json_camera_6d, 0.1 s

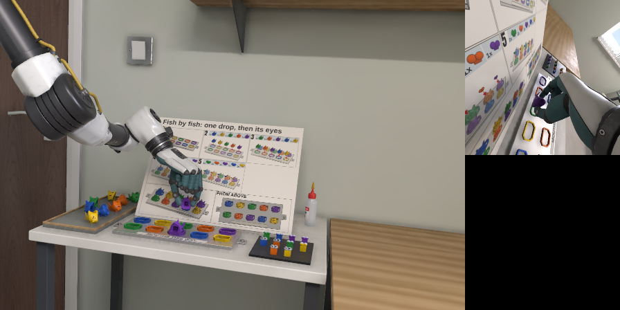R -116 116 1075, 0 100 9, 96 2 -27, 11, tips 15 28 124, 16 63 125, 6 45 63, -10 43 56, -22 41 51. Base. Camera 336, 6 -99 -13
{"arm": {"position": [-0.116, 0.116, 1.075], "rotation": [0.268, -0.089, 0.959, 0.964, 0.022, -0.267], "gripper": 0.011, "thumb": [0.015, 0.028, 0.124], "index": [0.016, 0.063, 0.125], "middle": [0.006, 0.045, 0.063], "ring": [-0.010, 0.043, 0.056], "little": [-0.022, 0.041, 0.051]}, "base": [0.000, 0.000, 0.000]}

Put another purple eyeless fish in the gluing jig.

{"arm": {"position": [-0.065, 0.124, 1.052], "rotation": [0.233, -0.093, 0.968, 0.973, 0.032, -0.231], "gripper": 0.000, "thumb": [0.016, 0.039, 0.121], "index": [0.017, 0.054, 0.123], "middle": [0.006, 0.044, 0.063], "ring": [-0.010, 0.043, 0.056], "little": [-0.022, 0.041, 0.051]}, "base": [0.000, 0.000, 0.000]}
